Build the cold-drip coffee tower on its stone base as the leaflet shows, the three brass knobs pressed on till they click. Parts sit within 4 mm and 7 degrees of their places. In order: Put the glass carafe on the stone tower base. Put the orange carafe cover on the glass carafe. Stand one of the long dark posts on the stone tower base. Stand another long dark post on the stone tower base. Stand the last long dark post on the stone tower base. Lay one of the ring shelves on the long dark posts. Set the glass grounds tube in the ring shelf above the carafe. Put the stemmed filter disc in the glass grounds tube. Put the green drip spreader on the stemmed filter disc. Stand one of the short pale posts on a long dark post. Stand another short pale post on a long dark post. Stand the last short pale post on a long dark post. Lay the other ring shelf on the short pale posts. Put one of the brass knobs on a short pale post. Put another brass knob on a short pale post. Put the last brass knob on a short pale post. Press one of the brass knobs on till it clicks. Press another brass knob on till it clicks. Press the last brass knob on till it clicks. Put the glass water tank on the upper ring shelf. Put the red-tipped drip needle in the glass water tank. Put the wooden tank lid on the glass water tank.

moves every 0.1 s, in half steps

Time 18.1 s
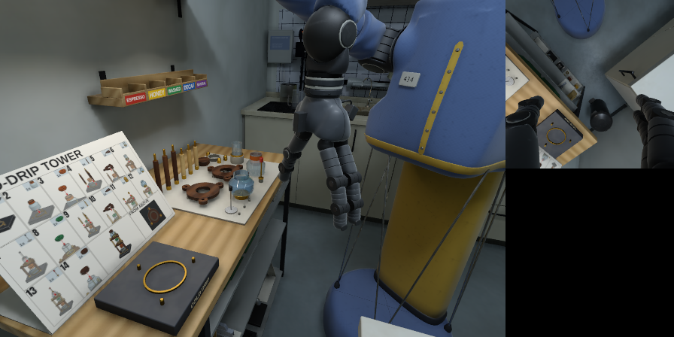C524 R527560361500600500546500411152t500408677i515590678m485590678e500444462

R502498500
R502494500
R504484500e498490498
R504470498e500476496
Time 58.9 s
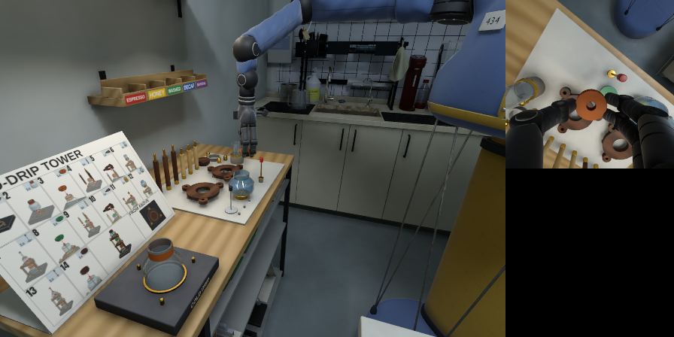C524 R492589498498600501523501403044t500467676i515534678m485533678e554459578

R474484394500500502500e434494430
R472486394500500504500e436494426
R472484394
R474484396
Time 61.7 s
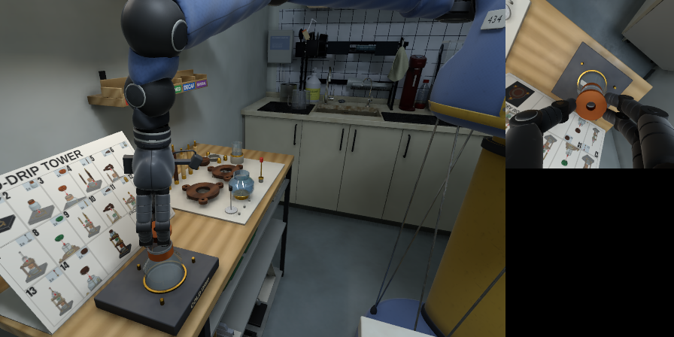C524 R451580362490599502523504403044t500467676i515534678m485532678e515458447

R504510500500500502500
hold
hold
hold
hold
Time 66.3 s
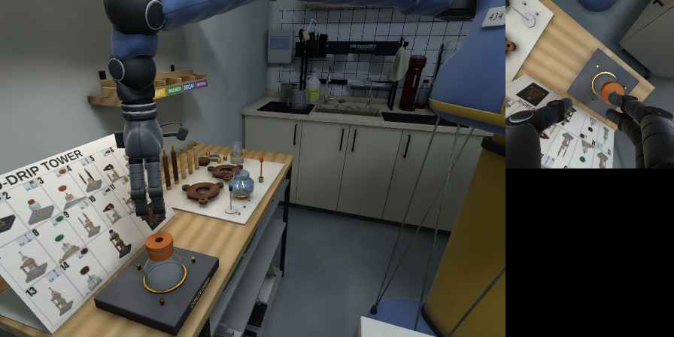C524 R446573378501600498524498403059t500459677i515540678m485540678e513455457

R468486604502498498500
R466480600502496500500
R466478600
R468480602e499490554
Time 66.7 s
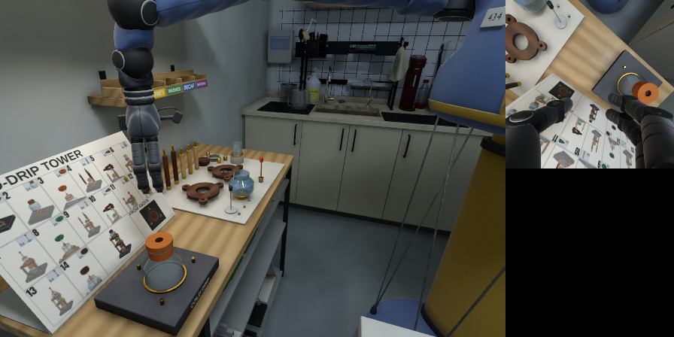C524 R438570400501600499527499404059t500459677i515540678m485540678e512452472

R468482604502498500500e501488552
R466482604e501492546
R466478600502496500500e502492542
R466482600e503496544
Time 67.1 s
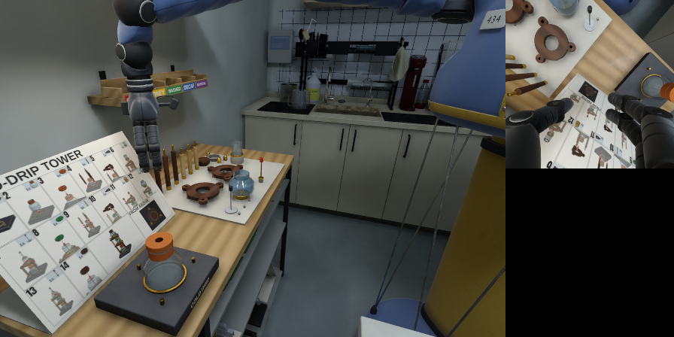C524 R432567419501600499528499404059t500459677i515540678m485540678e513448485

R466480602502498502500e504494542
R466480602502498502500
R466480602
R468482602502498500500
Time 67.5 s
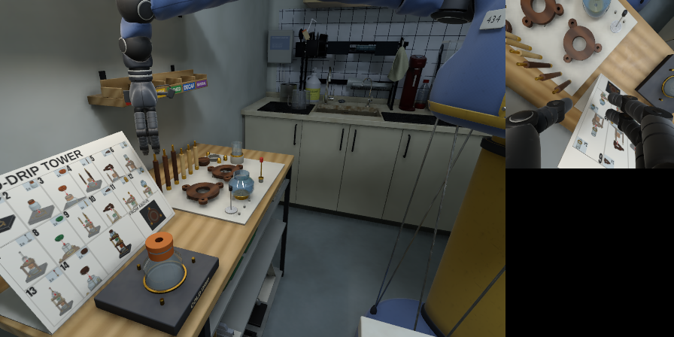C524 R423563444500600500530500405059t500459677i515540678m485540678e514446497

R468492598502498500500
R468510594502498500500
R478534575
R487554543e495538490
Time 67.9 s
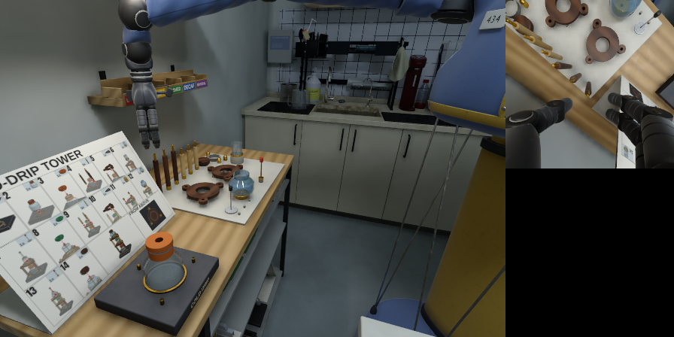C524 R417567462501600500531500405059t500459677i515540678m485540678e515448502

R497556516502498502500e495540486
R502540500e495534484
R504522498
R504506498
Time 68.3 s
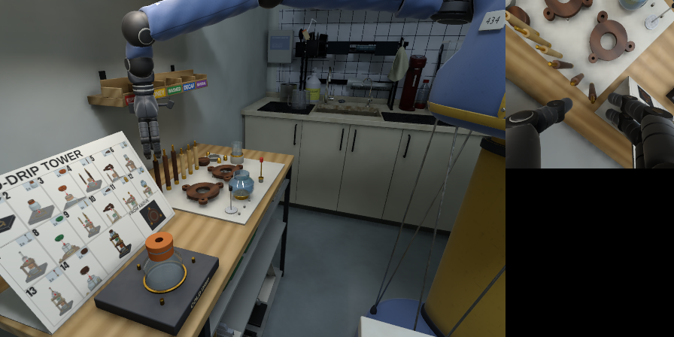C524 R416576463500600501532501405059t500459677i515540678m485540678e514453501

hold
hold
hold
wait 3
R504494498
